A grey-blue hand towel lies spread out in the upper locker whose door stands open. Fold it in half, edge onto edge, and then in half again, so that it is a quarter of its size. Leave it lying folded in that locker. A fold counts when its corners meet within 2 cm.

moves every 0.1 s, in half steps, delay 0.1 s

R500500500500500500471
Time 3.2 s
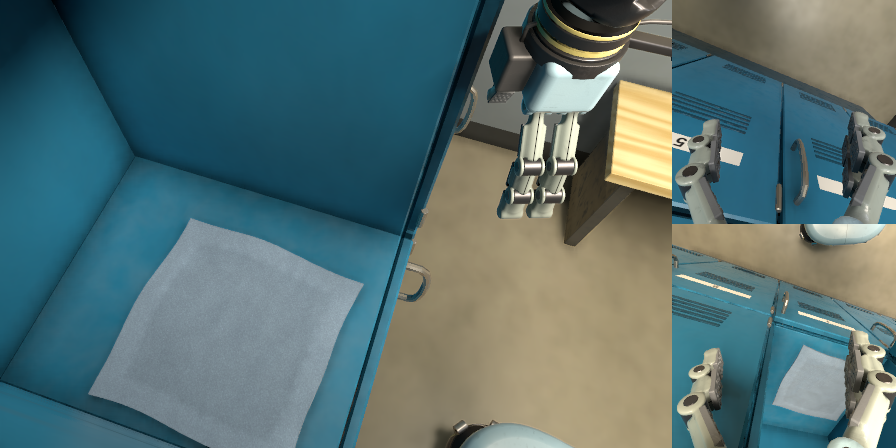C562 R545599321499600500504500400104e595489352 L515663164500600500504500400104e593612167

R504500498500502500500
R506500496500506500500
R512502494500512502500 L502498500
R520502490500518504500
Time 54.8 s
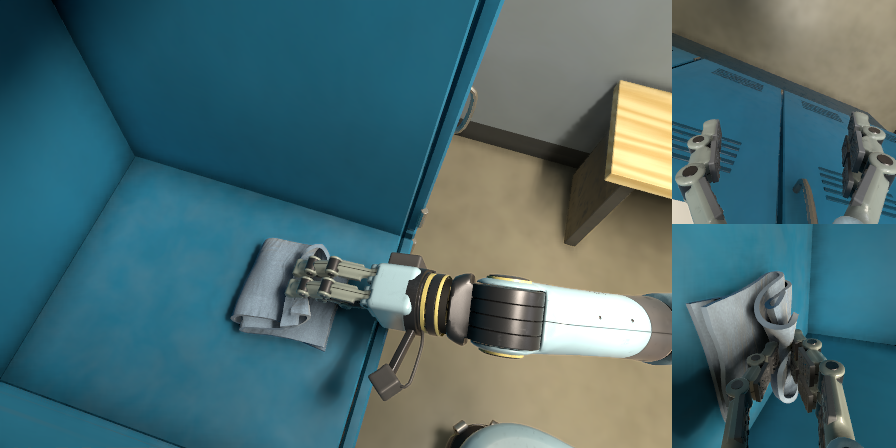C562 R495640306411534528467406510007e622647294 L515688164500600500504500400104e593637167

R500498502
R498498502
hold
R496498500
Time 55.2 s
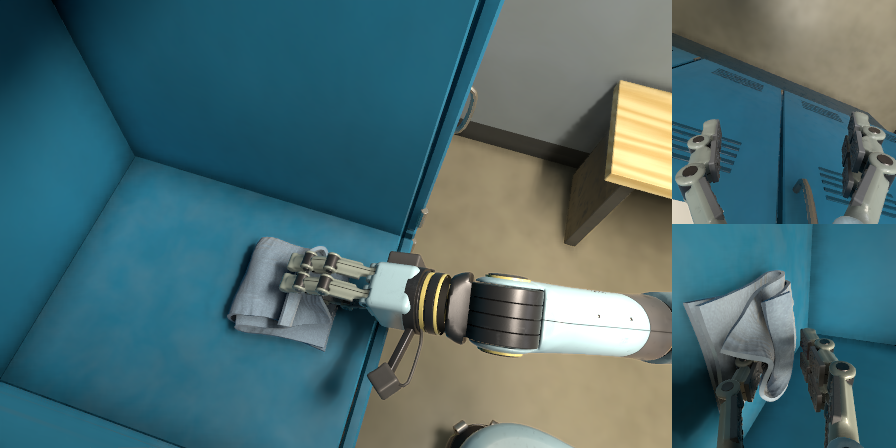C562 R495640307411535528467406510039e621647295 L515688164500600500504500400104e593637167

hold
R498498500
hold
hold
hold
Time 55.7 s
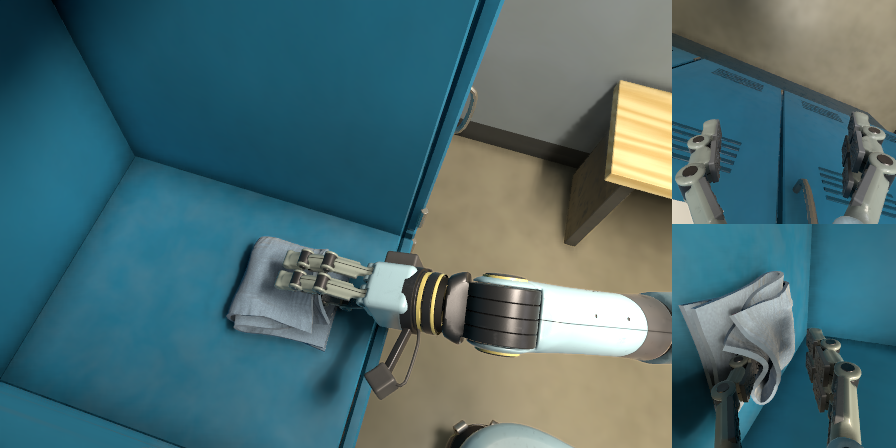C562 R494640307411535528467406510044e621647295 L515688164500600500504500400104e593637167

R500498488
R498498478
R497498470
R499498472
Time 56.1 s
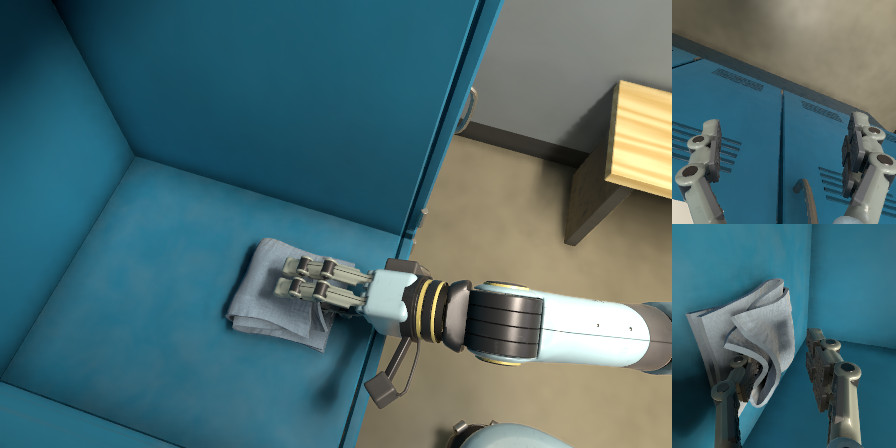C562 R494640304411534529467406510044e621647291 L515688164500600500504500400104e593637167

R500500484
R500500496
R500500500
hold
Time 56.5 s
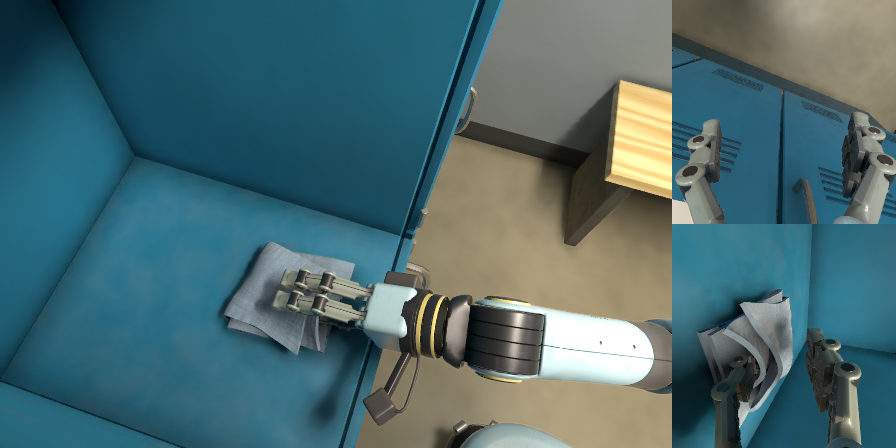C562 R494640301411534529467406510044e620647286 L515688164500600500504500400104e593637167

hold
R506500502500500496500
R512500504498500492500
R520500508496498488500
R526500511494498484500
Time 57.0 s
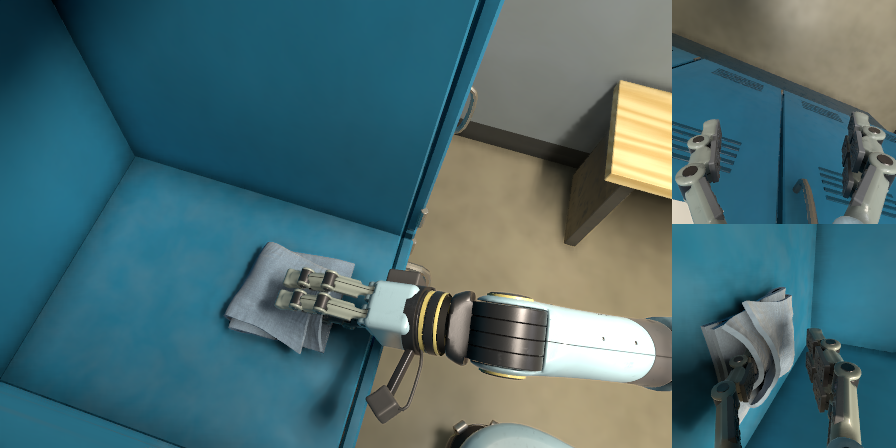C562 R495640301412538528463408511044e620647287 L515688164500600500504500400104e593637167

R524500508494500486500
R516500506496500490500
R506500502498500494500
hold
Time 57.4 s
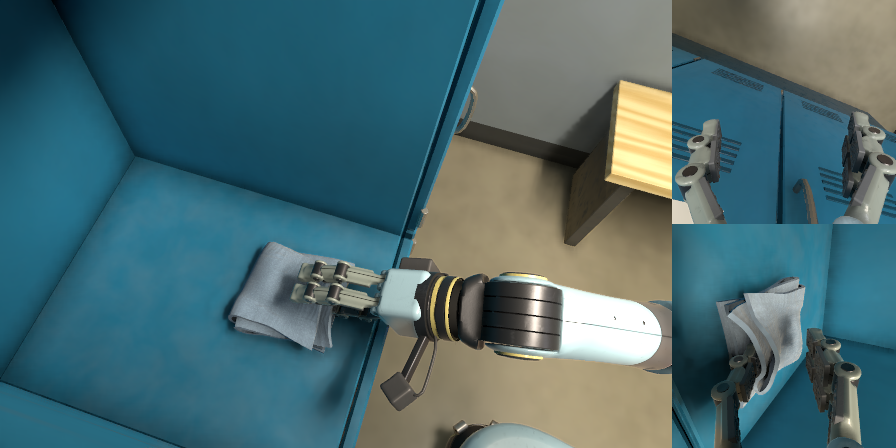C562 R500640303416547526455412513044e620647291 L515688164500600500504500400104e593637167

R500500500
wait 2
R502496502502500504500
R504494502504500508500
R510492504504500514500
